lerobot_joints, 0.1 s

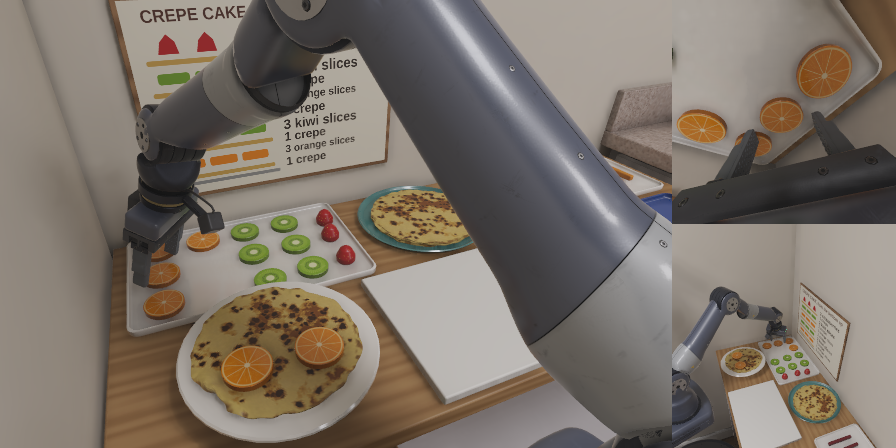R joints -8 56 61 13 46 -36, 688 119 36, 27 20 -94, -58 81 0, 71. Torso joints 507. Base. Camera 107 256 437, 64 -55 -53, -65 -76 -1
{"j1.pos": -7.6, "j2.pos": 56.4, "j3.pos": 61.2, "j4.pos": 12.8, "j5.pos": 45.5, "j6.pos": -35.7, "grip.pos": 64, "t1.pos": 507.4, "forward.pos": 0.0, "left.pos": 0.0, "turn_left.pos": 0.0}

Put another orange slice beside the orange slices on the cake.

{"j1.pos": -7.6, "j2.pos": 57.6, "j3.pos": 61.5, "j4.pos": 13.1, "j5.pos": 44.1, "j6.pos": -36.2, "grip.pos": 64, "t1.pos": 507.5, "forward.pos": 0.1, "left.pos": -0.1, "turn_left.pos": 0.0}
